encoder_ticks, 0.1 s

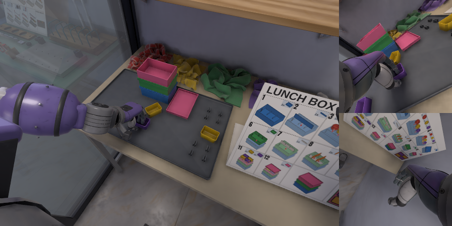R joints -12 147 23 132 114 -78 71, 261 -272 281, -79 -26 -55, 60 -48 -64, 46, tips 15 16 124, 21 78 125, 4 78 125, -12 79 122. L joints 64 76 -89 123 4 -47 86, 390 276 35, 7 0 -100, -100 3 -7, 18, tips 15 -30 124, 23 -64 126, 6 -64 125, -10 -40 66. Torso joints 468. Base. Head 24 54. Camera 135 30 566, 54 24 -81, 41 -91 0
1906,3716,2306,3549,3345,1155,2855,46,15,16,124,21,78,125,4,78,125,-12,79,122,2773,2908,1039,3450,2089,1518,3024,18,15,-30,124,23,-64,126,6,-64,125,-10,-40,66,468,0,0,2048,2321,2663

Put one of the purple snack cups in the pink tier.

1906,3716,2306,3549,3345,1155,2855,46,15,17,124,21,78,125,4,78,125,-12,79,122,2773,2908,1039,3450,2090,1518,3024,8,15,-36,124,23,-57,126,6,-59,125,-10,-40,66,468,0,0,2048,2321,2662
